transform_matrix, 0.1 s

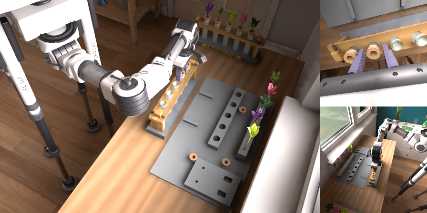R 439 376 925, 0 0 -100, 43 -90 0, 42. Base. Camera 1083 -234 1880, -47 37 -80, 60 80 1
matrix: 0.901 0.433 0.001 0.439 0.433 -0.901 -0.004 0.376 -0.001 0.004 -1.000 0.925; gripper: 0.042
base: 0.000 0.000 0.000

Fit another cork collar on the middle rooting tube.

matrix: 0.902 0.433 0.002 0.440 0.433 -0.902 -0.004 0.376 0.000 0.004 -1.000 0.937
